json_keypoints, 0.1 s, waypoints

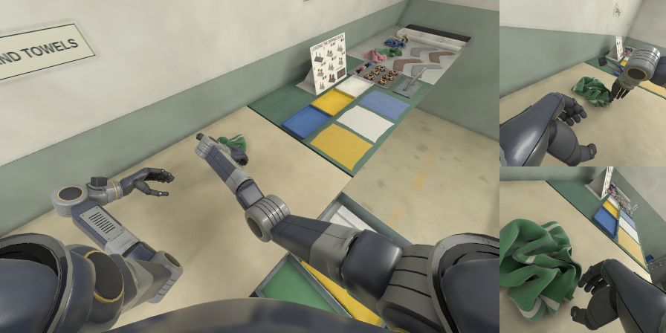R 571 72 857, -1 0 -100, 69 -72 -1, 34, tips 15 22 125, 21 71 125, 4 71 125, -13 72 122, -28 74 109. L 399 299 956, 0 -76 -64, -100 0 0, 47, tips 15 -16 125, 21 -78 126, 4 -78 126, -12 -78 122, -28 -80 109. Base. Head 0 54. Camera 106 2 1486, 58 0 -81, 0 -100 0
{"right": {"points": [571.6, 71.4, 977.4, 552.0, 90.9, 857.6, 589.2, 52.3, 857.2], "thumb": [14.7, 22.5, 124.5], "index": [21.1, 71.2, 125.2], "middle": [3.6, 70.8, 125.0], "ring": [-12.6, 71.6, 121.9], "little": [-27.9, 73.6, 109.1]}, "left": {"points": [399.3, 390.6, 1033.4, 365.4, 299.0, 956.2, 432.1, 298.8, 956.0], "thumb": [14.8, -16.0, 124.5], "index": [21.2, -77.9, 125.8], "middle": [3.9, -77.6, 125.8], "ring": [-12.3, -77.9, 121.9], "little": [-27.6, -79.8, 108.8]}, "base": [0.0, 0.0, 0.000], "head": [0.000, 0.950]}

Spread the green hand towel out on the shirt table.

{"right": {"points": [571.3, 71.0, 958.0, 551.9, 90.9, 838.2, 589.7, 52.1, 837.8], "thumb": [14.9, 22.5, 124.2], "index": [21.2, 71.3, 125.1], "middle": [3.6, 70.9, 124.9], "ring": [-12.6, 71.0, 121.8], "little": [-27.8, 73.8, 109.1]}, "left": {"points": [399.2, 389.6, 1015.4, 365.5, 299.0, 937.0, 431.7, 298.7, 936.8], "thumb": [14.9, -15.8, 124.5], "index": [21.2, -77.9, 125.7], "middle": [4.0, -77.2, 125.8], "ring": [-12.3, -78.2, 121.9]}, "base": [0.0, 0.1, 0.000], "head": [0.017, 0.949]}
